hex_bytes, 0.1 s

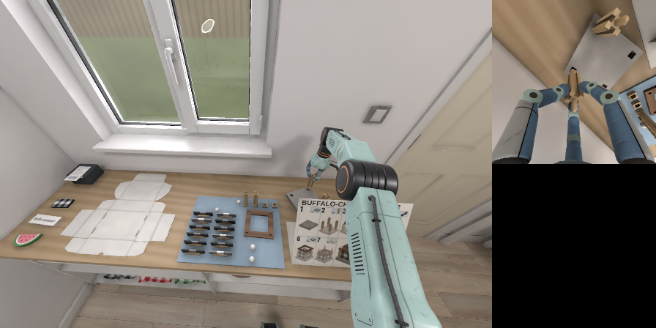R 361 647 591, -2 100 0, -93 -2 -36, 20, tips 0 -17 147, 17 8 151, -16 8 151. Base. Camera 790, 0 69 73, 100 0 0

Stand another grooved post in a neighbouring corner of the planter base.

8007FE814800800800F65800800800800800800800800800800800800
